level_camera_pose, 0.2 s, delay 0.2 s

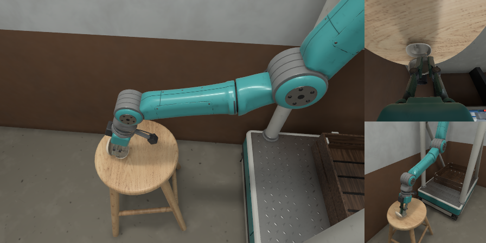R -212 718 425, -34 94 3, -8 0 -100, 12. Camera 1215, 0 80 60, 100 0 0
R447679356466594503492500400012

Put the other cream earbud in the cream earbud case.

R447680356465594503492500400009
